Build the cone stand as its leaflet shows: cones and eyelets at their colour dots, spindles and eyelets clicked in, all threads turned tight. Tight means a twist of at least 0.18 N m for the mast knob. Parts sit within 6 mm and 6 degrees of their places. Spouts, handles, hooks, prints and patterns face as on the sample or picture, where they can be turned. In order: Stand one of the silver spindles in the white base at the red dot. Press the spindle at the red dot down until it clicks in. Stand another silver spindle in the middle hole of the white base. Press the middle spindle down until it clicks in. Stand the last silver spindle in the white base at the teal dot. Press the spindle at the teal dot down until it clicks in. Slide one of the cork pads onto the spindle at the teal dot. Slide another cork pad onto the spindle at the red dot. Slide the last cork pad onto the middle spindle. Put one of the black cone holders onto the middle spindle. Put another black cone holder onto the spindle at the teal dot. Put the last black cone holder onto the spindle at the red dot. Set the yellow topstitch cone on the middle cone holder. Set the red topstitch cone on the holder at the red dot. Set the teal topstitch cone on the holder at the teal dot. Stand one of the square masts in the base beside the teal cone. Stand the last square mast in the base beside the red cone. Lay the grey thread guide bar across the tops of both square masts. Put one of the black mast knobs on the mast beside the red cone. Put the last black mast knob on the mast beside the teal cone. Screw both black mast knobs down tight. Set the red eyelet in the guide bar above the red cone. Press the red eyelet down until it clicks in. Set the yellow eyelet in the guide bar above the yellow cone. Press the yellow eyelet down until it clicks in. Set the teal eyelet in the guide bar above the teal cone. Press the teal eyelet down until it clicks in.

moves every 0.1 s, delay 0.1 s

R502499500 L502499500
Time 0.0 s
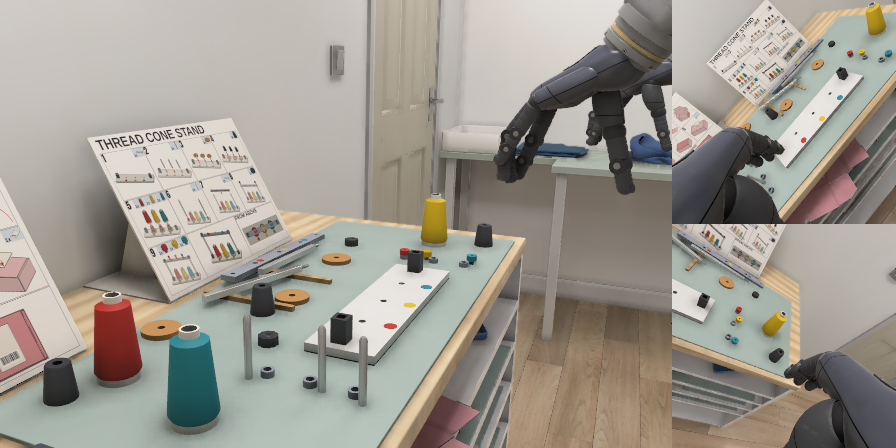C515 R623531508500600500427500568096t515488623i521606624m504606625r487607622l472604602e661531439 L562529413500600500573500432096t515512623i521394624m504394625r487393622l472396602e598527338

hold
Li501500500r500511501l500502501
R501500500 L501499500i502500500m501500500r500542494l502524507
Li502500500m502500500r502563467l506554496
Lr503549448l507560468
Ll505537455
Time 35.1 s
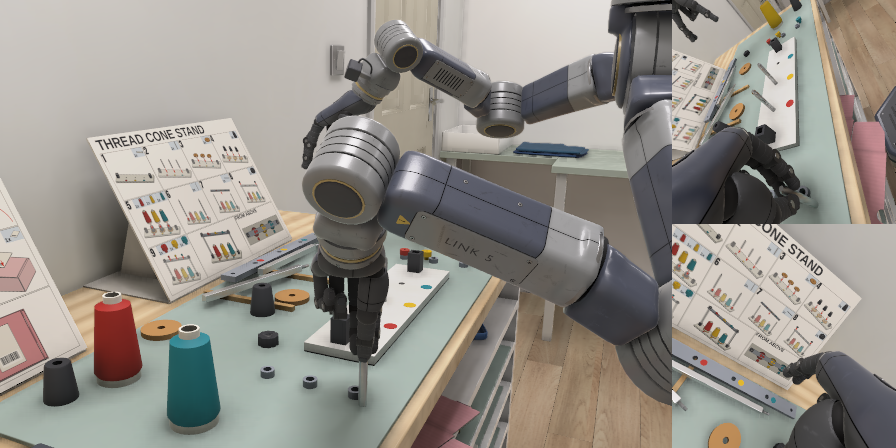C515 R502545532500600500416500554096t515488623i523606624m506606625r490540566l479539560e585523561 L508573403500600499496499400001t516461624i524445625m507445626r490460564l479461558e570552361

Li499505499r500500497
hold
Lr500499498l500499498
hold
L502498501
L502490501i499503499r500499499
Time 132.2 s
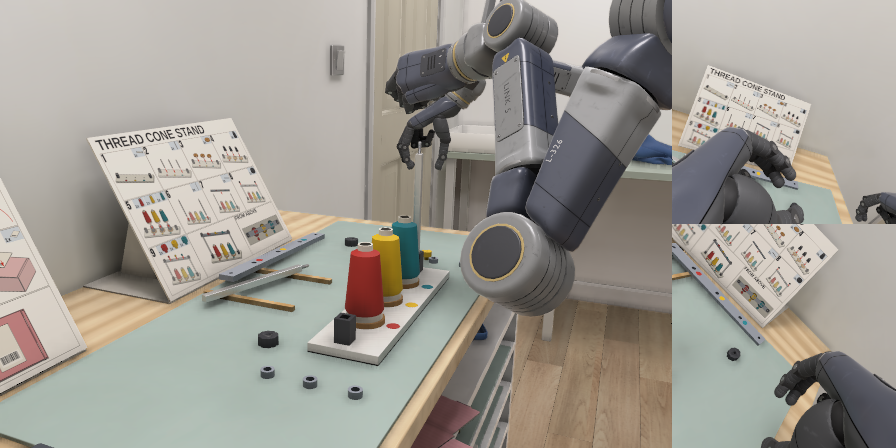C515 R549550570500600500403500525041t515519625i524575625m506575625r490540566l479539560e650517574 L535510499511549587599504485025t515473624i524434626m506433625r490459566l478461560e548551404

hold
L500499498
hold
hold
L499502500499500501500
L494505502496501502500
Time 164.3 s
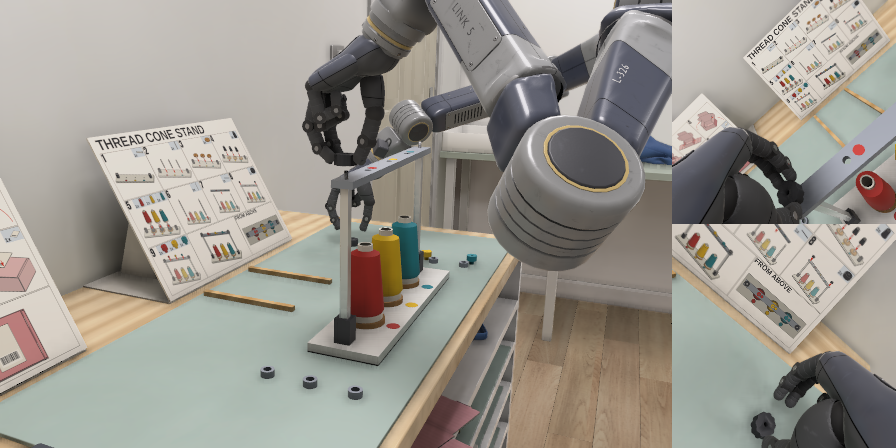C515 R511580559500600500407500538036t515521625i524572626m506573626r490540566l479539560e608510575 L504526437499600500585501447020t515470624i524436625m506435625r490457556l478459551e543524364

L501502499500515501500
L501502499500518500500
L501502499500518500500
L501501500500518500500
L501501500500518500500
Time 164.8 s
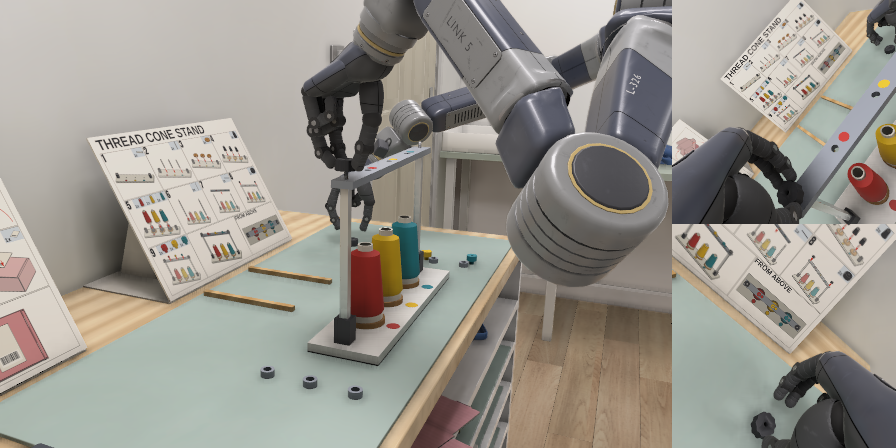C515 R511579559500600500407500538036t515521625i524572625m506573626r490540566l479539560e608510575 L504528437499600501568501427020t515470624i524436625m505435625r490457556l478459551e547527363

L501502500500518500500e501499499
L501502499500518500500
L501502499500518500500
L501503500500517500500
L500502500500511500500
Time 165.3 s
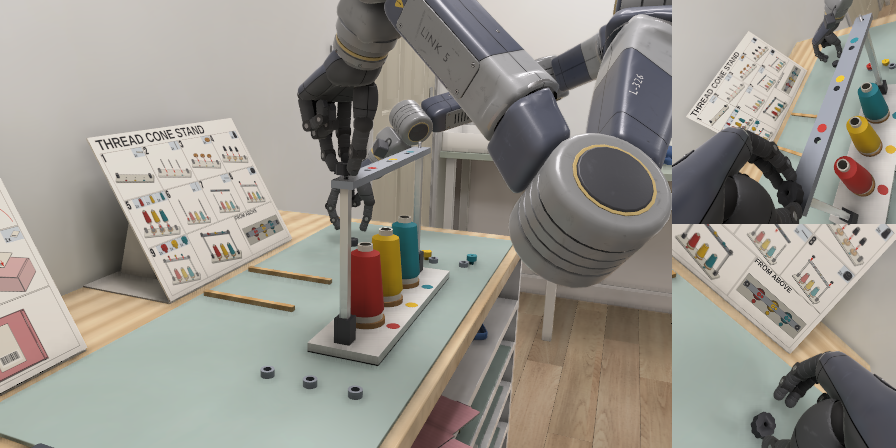C515 R511580559500600500407500538036t515521625i524572626m506573626r490540566l479539560e608510575 L504529437499600501539501408020t515470624i524436625m505435625r490457556l478459551e547527363

L501500500
hold
hold
R502506500
R502514500499501500500
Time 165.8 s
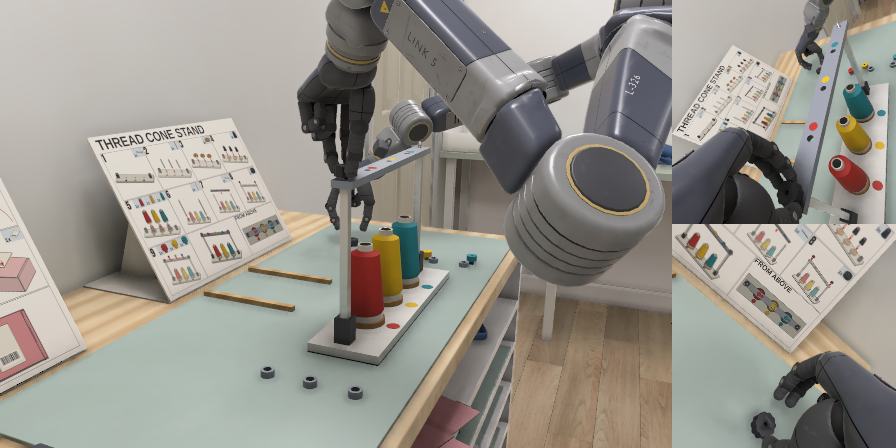C515 R511580559500600500407500538036t515521625i524572626m506573626r490540566l479539560e608510575 L504529437499600501530501405020t515470624i524436625m505435625r490457556l478459551e546527364

R502515500
R501512500500500500500t500506500i500495500m500495500
R501508500m500494500
R501505500t500506500i500494500m500494500
Rt500506500i500494500m500494500
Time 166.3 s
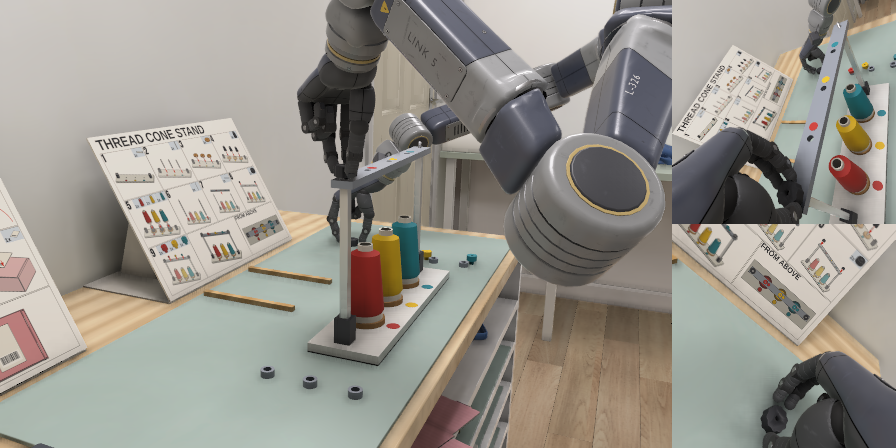C515 R511586559500600500408500538031t515524625i524569626m506570626r490540566l479539560e608514574 L504529437499600501530501405020t515470624i524436625m505435625r490457556l478459551e546527364

Rt500506500i500494500m500494500
Rt500500499i500499500m500494500
Rt501506498i499497499m500498499
Rt501513496i499494498m500496497r500500498l500500498
Rt501519495i499491498m500494497r500500497
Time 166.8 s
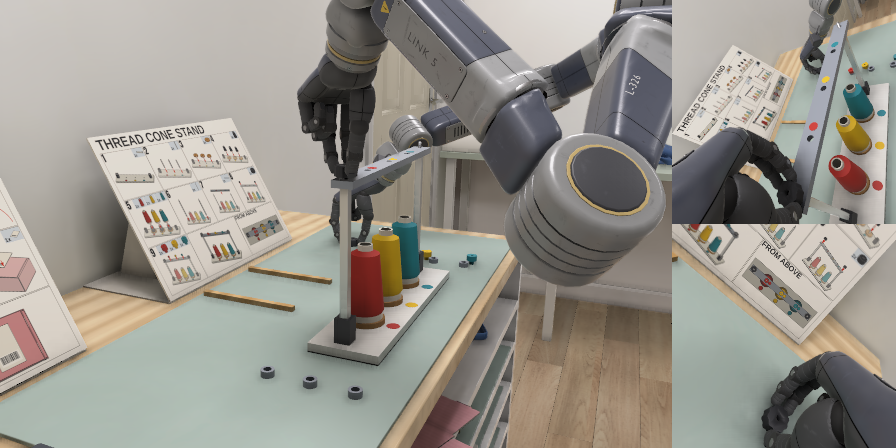C515 R511587559500600500408500538022t515527625i524564626m506563626r490540566l479539560e608514573 L504529437499600501530501405020t515470624i524436625m505435625r490457556l478459551e546527364

Rr500500497l501500497
Ri499491497m500493497r500500497
R501498499r500500497l501501497
R501490499t502517495i498490497r500500497
R501481499r500500497l500500498
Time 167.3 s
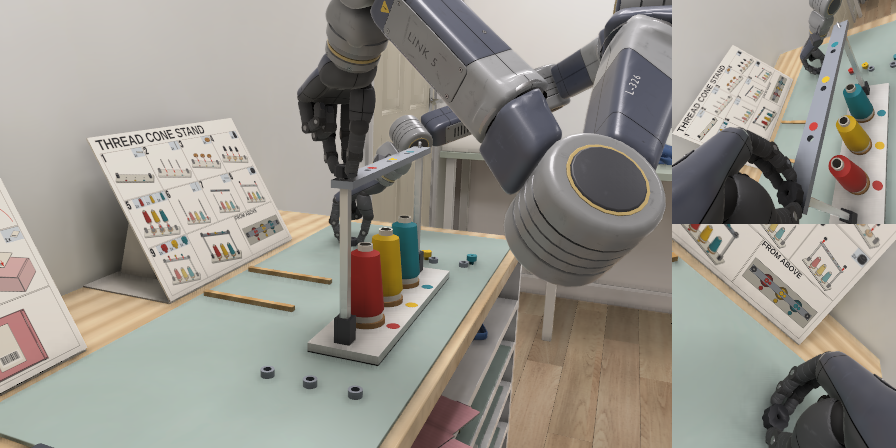C515 R511587559500600500408500538019t514529624i525564626m506563625r490540562l479540556e608514574 L504529437499600501530501405020t515470624i524436625m505435625r490457556l478459551e546527364

R503473497500498500500t503518495r500500497l500500498
R505467493500495500500m500492497l500500498
R508460488500492500500r500501498l500501498e504476509
R509454484500491500500e506472510
R510451483500490500500e505472508
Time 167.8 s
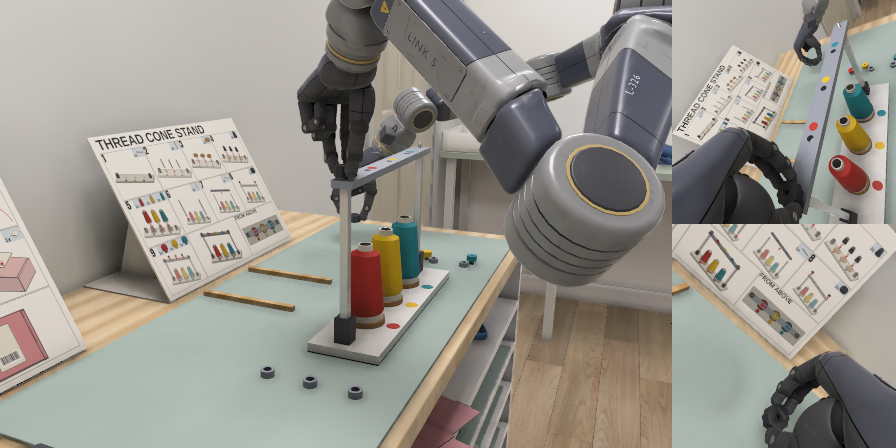C515 R513571556500600500405500532019t515529624i524564626m506563625r491540558l479540552e611506577 L504530437500600501530501405020t515470624i524436625m505435625r490457556l478459551e546527364

R510451483500490500500r499501499l500501499e504473506
R510451484500490500500e505475505
R510451483499490500500e503476503
R510451483499490499500r500502499e503474503
R511452482500489499500e501476500
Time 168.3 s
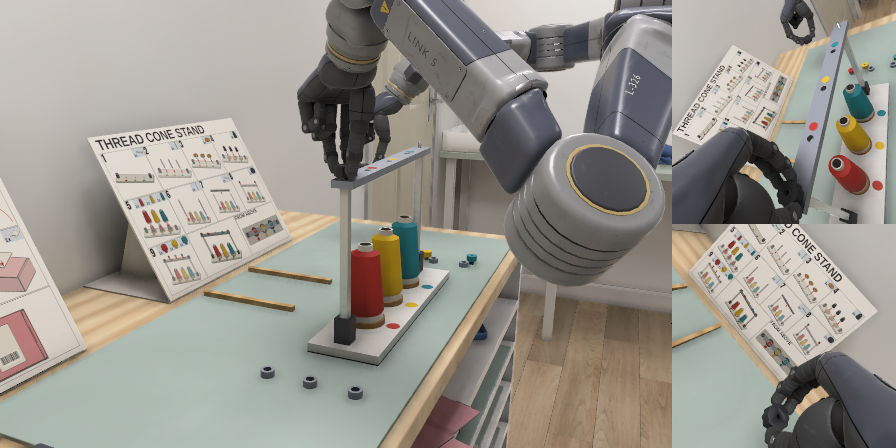C515 R517544546499600500401499513019t515529624i524564626m507563625r490542556l478542551e614491580 L504530437500600501530501405019t515470624i524436625m505435625r490457556l478459551e546527364

R513457478500487500500e502480500
R515464474500484500500
R516477471500483500500
R517490470500482500500
R517497470499482500500
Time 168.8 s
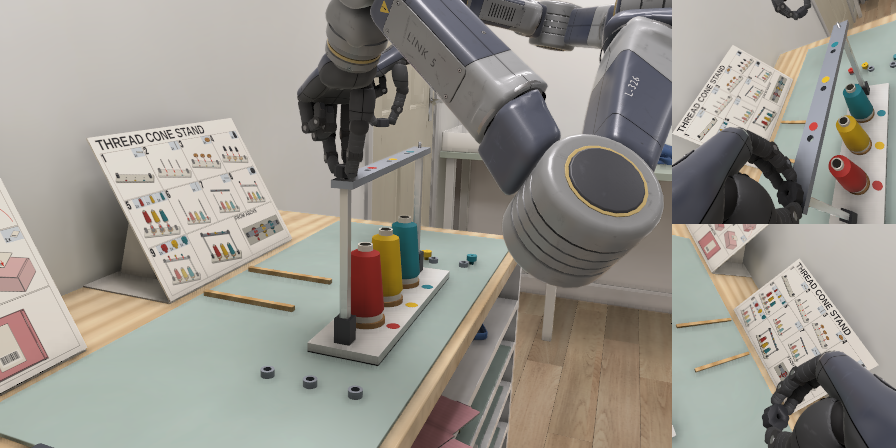C515 R524523533500600500401500486019t515529624i524564626m507563625r490543556l478542551e615482581 L504529437500600501530501405020t515470624i524436625m505435625r490457556l478459551e546527364

R517499470499482500500e496506499
R518499469500482500500e495504499
R518500469500483500500e493504498
R517500470500483500500e492505498
R515500473500484500500 Lt501485496i498508498m501509496
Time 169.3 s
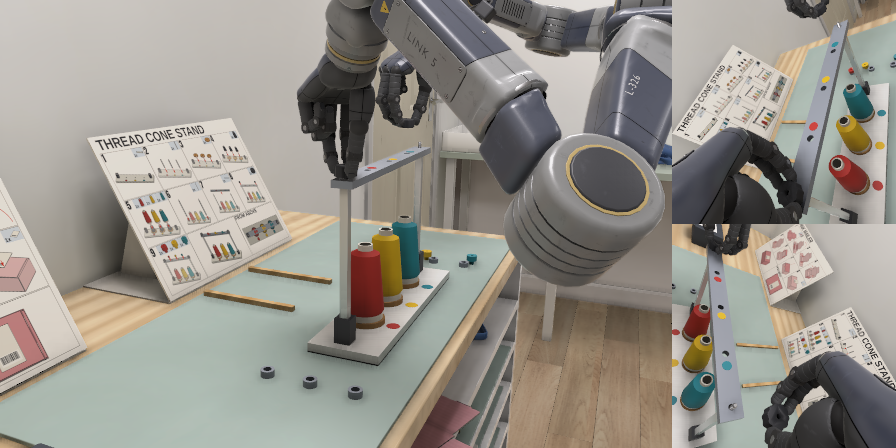C515 R532523518500600500410500456019t515529624i524564626m507563625r490543556l478542551e613485580 L504529437500600501530501405020t515470624i524436625m505435625r490457556l478459551e546527364

R510505484499489499500
R504510495499495500500
hold
R501502500500500500500
R501500500
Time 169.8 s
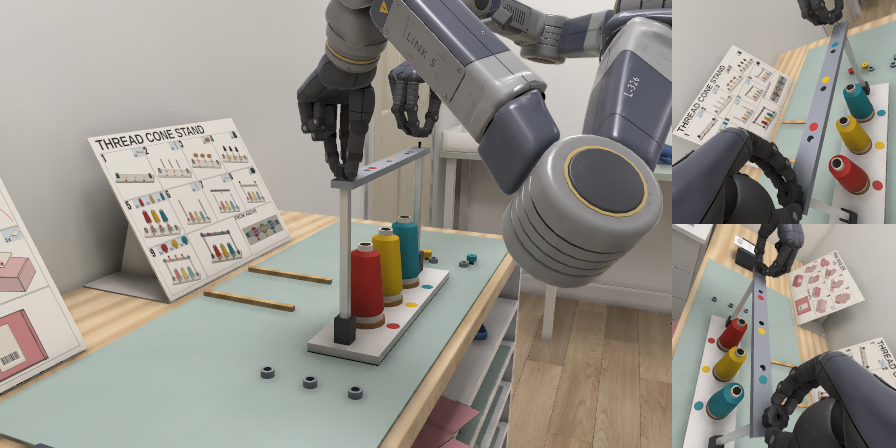C515 R536525508500600499421499439019t515529624i524564626m507563625r490543556l478542551e611488580 L504529437500600501530501405020t514471624i523437625m507435625r490457556l478459551e546527364

hold
hold
hold
R501500501
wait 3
R502501500
R502503500
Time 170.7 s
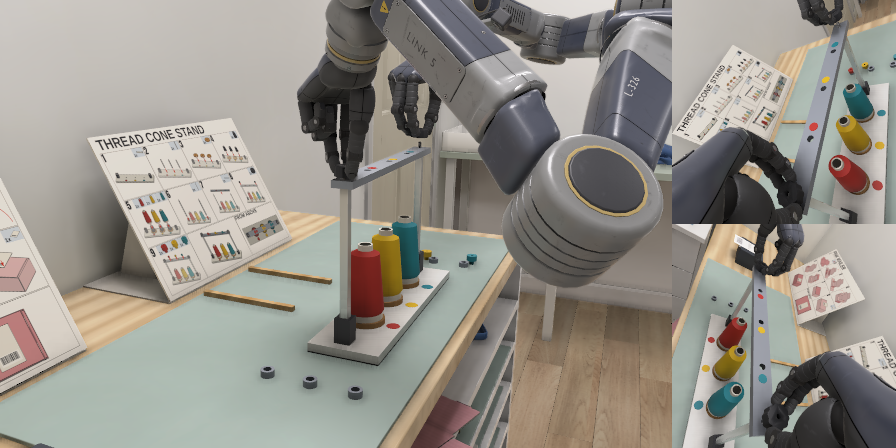C515 R536526509500600500421500439019t515529624i524564626m507563625r490543556l478542551e611488580 L504529437500600501530501405020t514471624i523437625m507435625r490457556l478459551e546527364

R502504499500504500500
R502503499500511500500
R502501500500517501500e500487499
R501501500500518501500
R502501500500518500500
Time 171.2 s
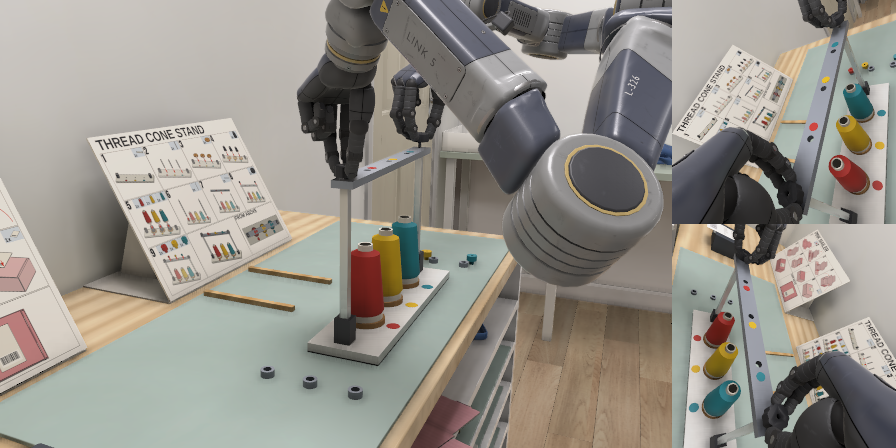C515 R537527509499600500411499455019t515529624i524564626m507563625r490543556l478542551e611486580 L504529437500600501530501405020t514471624i523437625m507435625r490457556l478459551e546527364

R502502499500518500500
R501502499500518500500
R501502499500518500500e489488495
R502502500501519500500
R502503500500519500500
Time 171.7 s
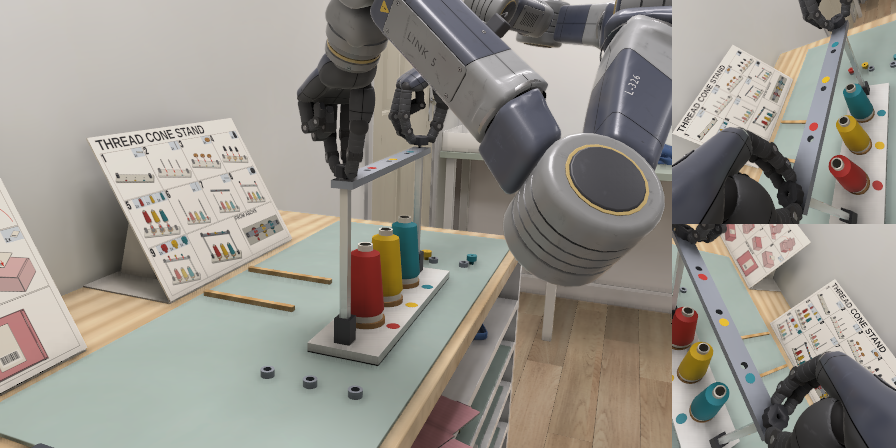C515 R537529508499600500401499484019t515529624i524564626m507563625r490543556l478542551e608481578 L504529437500600501530501405020t514471624i523437625m507435625r490457556l478459551e546527364

R501502499500514500500
hold
hold
hold
R501500502500504500500 L501499501500504500500
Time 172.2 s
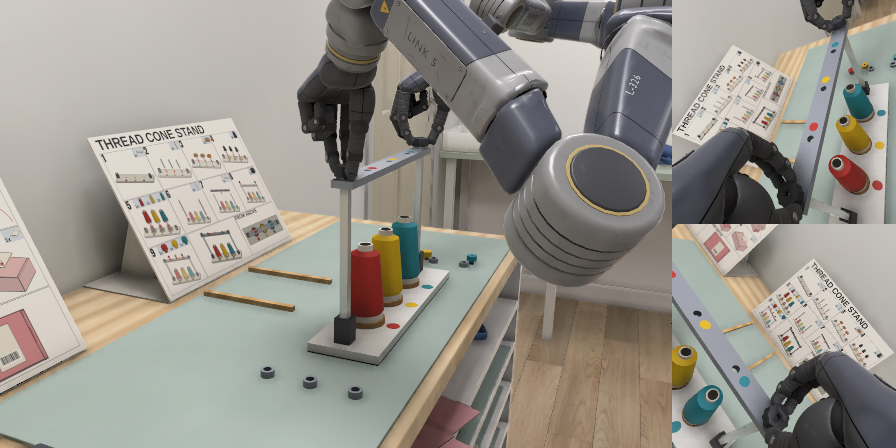C515 R537529508499600500400499504019t515529624i524564626m507563625r490543556l478542551e603478576 L504529437500600501530501405020t514471624i523437625m507435625r490457556l478459551e546527364

R500500502500510500500 L501499502499509500500
R501501501500522499500e480492489 L500500501499515501500
R501501500500534499500 L500500500500520501500
R501501499500542500500e459488470 L500499500500526500500e487490504
R501501498500546500500e458487464 L501500500500530500500
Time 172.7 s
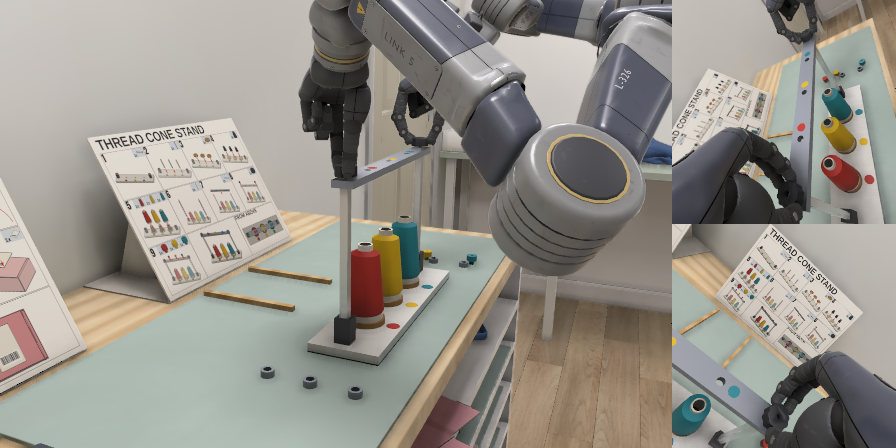C515 R537529509500600500410500543019t515529624i524564626m507563625r490543556l478542551e594475571 L504529437499600500504500400020t515471624i523437625m507435625r490457556l478459551e543525365

R501501499500547499500e464473459 L501500500500532500500e483477500
R502501499500548499500e471470458 L501499500500532500500e483465494
R502500499501549500500e477477460 L501500500499531500500e483460496
R502500499500549500500t502513496i499492497m499494498e482482464 L501500501500531500500t501488497i500505498m499506498e481460500
R501501500500548500500t501505499i500497499m500498499e487485469 L501499501500532500500t500496499i500502499m500502499e482460505
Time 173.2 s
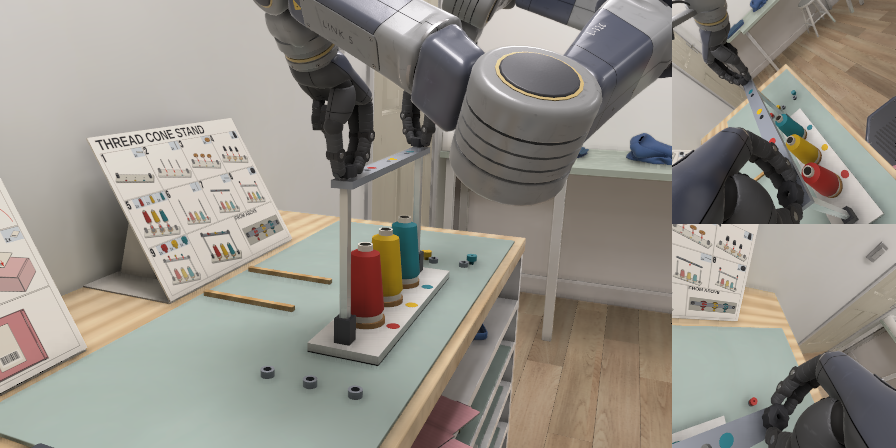C515 R537529508500600501478499598019t515529624i524564626m507563625r490543556l478542551e576463551 L504530437500600500447500415020t515471624i523437625m507435625r490457556l478459551e534511365

R500500500500544500500t500499500i500501500m500501500e490488474 L501499501500530501500t500501500i500499500m500499500e483469510
R500500500499528500500t500498500i500502500m500502500e495493485 L501500501500518501500t500502500i499498500m501498500
R501500501499507500500t500497500i499504500m500503500 L502500500500502500500t499503500i499497500m500497500
R502500501500483500500t501496500i500504500m500504500 L503499499500480500500t499503500i500497500m500497500e513504486
R503499501500465500500i500504500m500505500r500498504l501498502e508500514 L503499500500460500500i500497500
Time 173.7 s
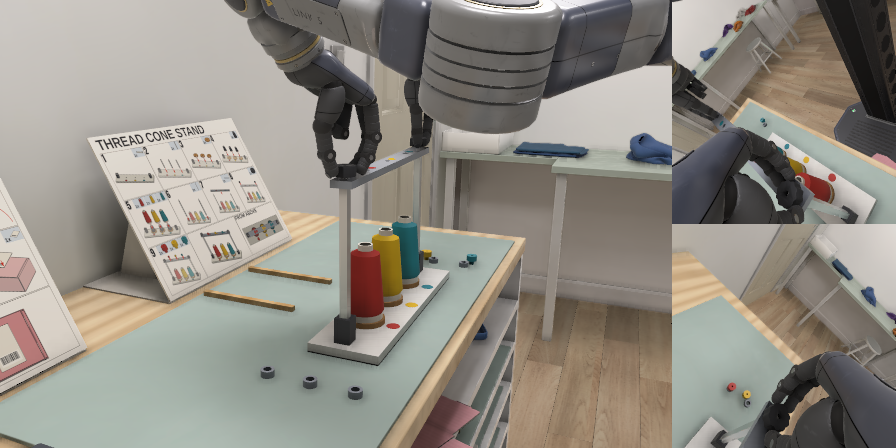C515 R536530508500600500525500597026t514526625i524567626m506566625r490543556l478542551e572458541 L504530437500600500425500434026t515474624i523433625m507432625r490457556l478459551e528499368

R503499500500459500500i500502500m500503500r500499503l501497503 L503499500500451500500t500502500r500500503l501502503
R502500501500458500500t500500499r500498506l500498505e514504525 L503499501501450501500i500499500r500502506l501502505e535504472
R501500502500457500500t500501500r500499504e517508530 L502499501501450501500r500501503l500501504
R501500502500458500500r500500504e520513534 L501499501500450500500i501499500r500502505l500499504
R501499501500460500500r500500502l501500502 L501499502501452500500r500501504l500500503
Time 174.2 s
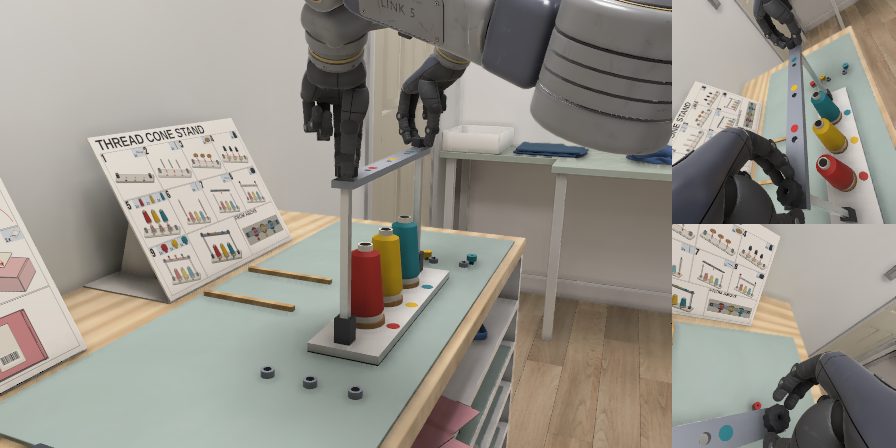C515 R537530508500600500449500586031t515524624i524570626m506570625r490541562l478539556e579458552 L504530437499600500507500400030t515476624i523431625m507431625r490458561l478461555e545500352

R502500501500461500500r500500502e526517534 L501499502501454500500r500502503
R502500501500462500500r500500502l500500502 L502499501501455500500r500500502l500500502e506484495
R501500501499463500500r500500502l500500502 L502499501501456500500r500500502l501500501e492504505
R501500501499463500500r500499501 L501499501501456500500l501500501e478512514
R501499501500463500500r500499501 L500500501501455500500
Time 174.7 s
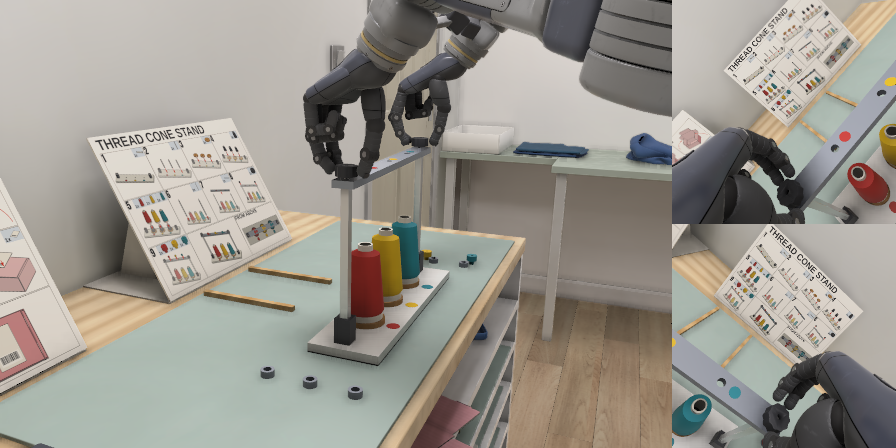C515 R537530508500600500405500530030t515524625i524570626m506570625r490541565l479539559e595466569 L504530437499600500580501440031t515476624i524430625m507431625r490460566l478460559e551495347

R501500501500465500500 L500499501500458500500
R501500501500473500500 L500499501500469500500
R501500501500482501500t500505500i500494500m500495500 L500499500500480500500t500495500i500504500m500504500
R501499500500490501500 L501500499499489499500
R501499499500496500500t500505500i500494500m500495500 Lt500495500i500504500m500504500
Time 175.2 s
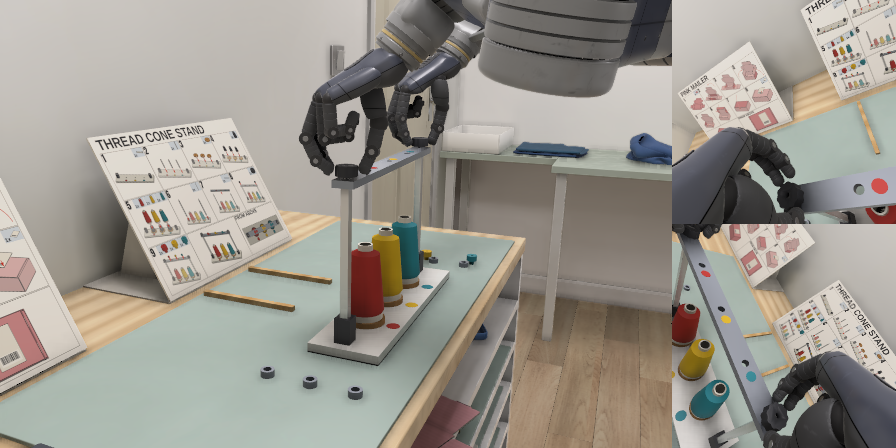C515 R536530509500600500402500480026t515526625i524567626m506567626r490540566l479539559e609473578 L504529438499600501600501495026t515474624i524432625m507433625r490460566l479461559e537492357

Rt500500499i499499500m500495500 Lt500501500i500504500m500501500
Ri499499499m500495500 L501500500500500500500t500501500i500504500m500499500
Rm500494499 Li500504500
Rt501507499i500495499m500499499 Li500504500
Rt501514497i499492498m500498498r500500497l500500498 L502499500t501497500i499500500m500501500
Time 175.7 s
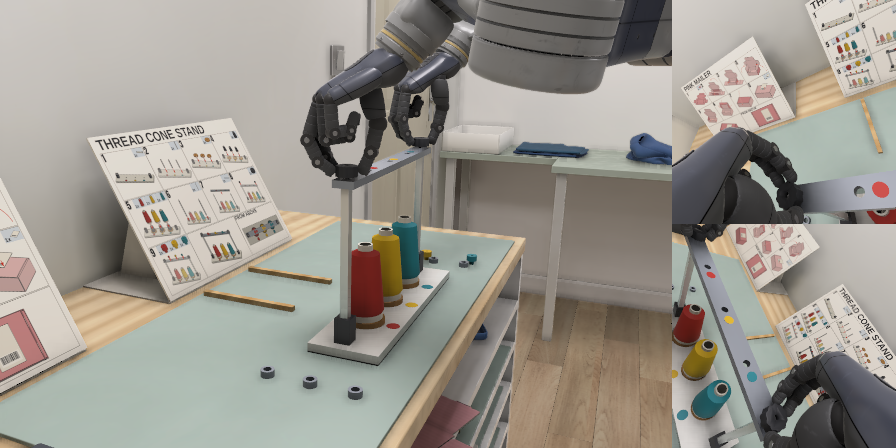C515 R536530509500600500402500478023t515525624i524566625m506561626r490540566l479539559e609474578 L504530438499600500600501496023t515474625i524438625m507433625r490460566l479461559e535492359

Rl501500497 Lt501492498i499501499m499503499r500500498l500500499
R502499499t501514497i499492498m500496498r500500497 Lt501491498i499502499m499504499r500500497l500500497
Rt501513497r500500497l501501497 Lt501492498i499504499r500500497l501500497
R502499499r500500497 Lt500492498i499506499m500504499r500500497
Rr500500497l500500498 Lt500490497i499506498m500505498r500500497l501499498
